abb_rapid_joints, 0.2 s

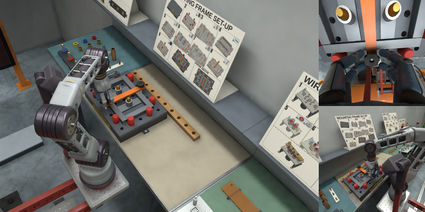R joints -43 -28 128 0 80 137, 477 147 111, 0 0 -100, -7 -100 0, 33, tips 18 -24 146, 18 25 146, -18 25 146, -18 -24 146. Torso joints 178. Base. Camera 86 -825 1161, 40 55 -73, 81 -59 0
MoveAbsJ [-43.0,-27.5,127.9,-0.2,79.7,136.8], vmax, fine, tool0;
g_MoveTo 32.8;
Set_thumb [18.5,-24.1,146.4];
Set_index [18.4,24.7,146.4];
Set_middle [-18.4,24.7,146.2];
Set_ring [-18.4,-24.4,146.0];
Set_torso [178.1];
Set_base [0.0,0.0,0.0];

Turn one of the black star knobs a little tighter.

MoveAbsJ [-43.0,-27.5,127.9,-0.2,79.7,136.9], vmax, fine, tool0;
g_MoveTo 31.5;
Set_thumb [18.2,-23.3,146.4];
Set_index [18.4,23.7,146.4];
Set_middle [-18.4,24.6,146.2];
Set_ring [-18.4,-23.9,146.0];
